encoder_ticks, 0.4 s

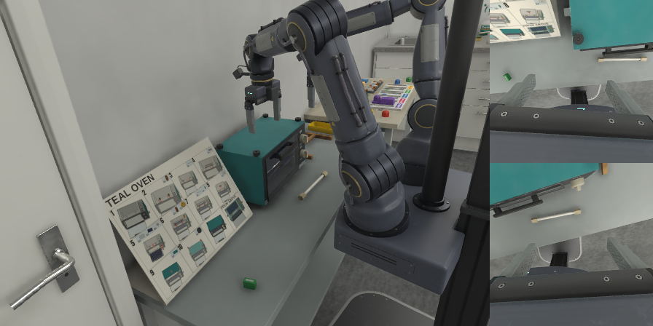R joints -11 14 8 98 -21 76 26, 411 -165 298, 0 0 -100, 0 -100 0, 110. L joints -22 19 1 93 -19 77 29, 426 131 304, 0 0 -100, 0 -100 0, 110. Torso joints 520. Base. Camera -211 882 667, 63 -64 -45, -74 -67 -9
1920,2202,2137,3167,1804,2914,2339,110,1792,2258,2054,3107,1831,2927,2375,110,520,0,0,2048

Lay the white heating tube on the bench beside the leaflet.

1919,2203,2137,3166,1804,2914,2341,110,1793,2258,2054,3107,1832,2927,2373,110,520,23,-83,2124
